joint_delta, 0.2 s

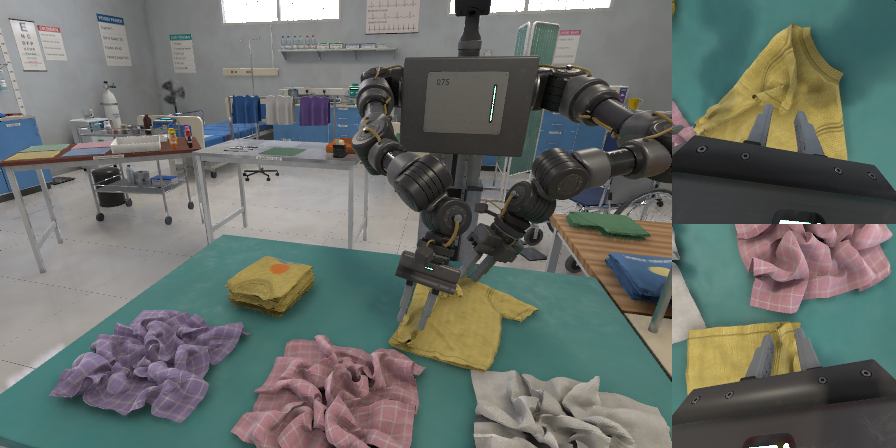R joints 69 -6 -63 36 -72 -56 114, 689 -71 839, 34 -21 -92, -3 -98 21, 30. L joints 74 25 -93 100 -55 -8 8, 485 43 844, 0 -47 -88, -50 76 -41, 32. Torso joints 750. Base. Camera 1306 -47 1277, -89 -25 -37, -27 96 0

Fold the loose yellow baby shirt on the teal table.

R505507507517467505495500 L506504505500486503534500 B500500500
